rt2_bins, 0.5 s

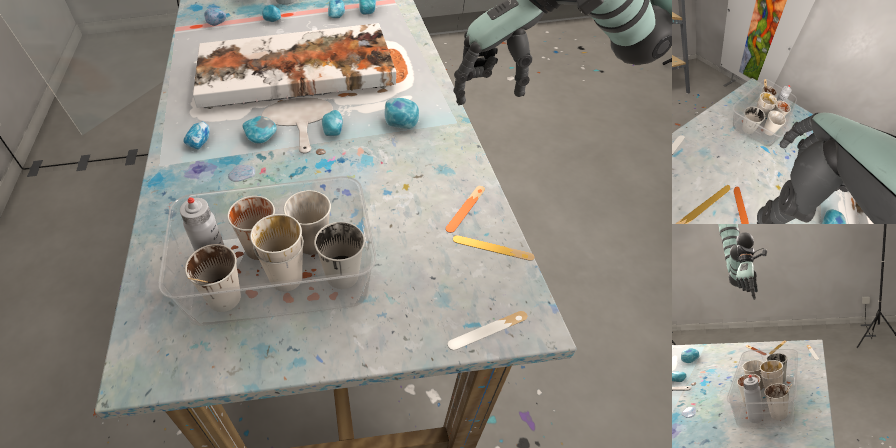R 498 188 1172, -1 11 -99, 100 -6 -2, 54, tips 15 -2 124, 24 89 125, 5 44 74, -11 40 66, -27 37 59. Base. Camera 778 833 1637, -3 -66 -75, -99 11 -6

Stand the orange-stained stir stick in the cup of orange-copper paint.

0 118 97 60 174 135 96 190 128 142 115 127 114 118 128 128 128 128 128 128 128 128 128 128 128 128
